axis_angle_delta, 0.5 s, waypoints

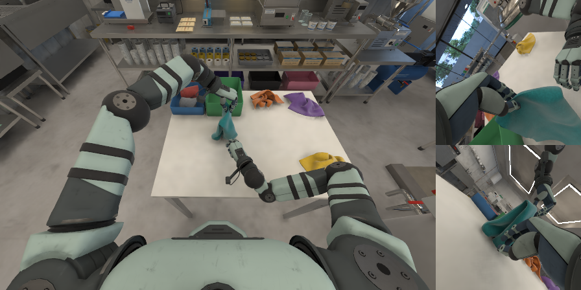R 486 -52 848, 61 23 -76, 71 26 65, 8, tips 13 29 104, 18 49 106, 3 50 105, -11 50 102. L 597 -53 978, -1 -13 -99, 1 99 -13, 4, tips 12 -24 105, 18 -42 105, 3 -41 107, -10 -39 103. Base. Head 0 56. Camera 126 -1 1411, 56 0 -83, 0 -100 0

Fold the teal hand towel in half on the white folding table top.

right position: 0.0 0.2 0.1; rotation: -0.35 0.63 0.70 0.6; gripper: 0.7; thumb: 0.0 0.0 0.1; index: 0.0 0.0 -0.1; middle: 0.0 0.0 0.0
left position: 0.0 0.2 0.0; gripper: 0.0; thumb: 0.4 -3.2 -1.4; index: -0.2 1.9 -1.0; middle: 0.1 1.1 -0.7; ring: 0.0 0.0 -0.1
base: 0.0 0.0 0.0
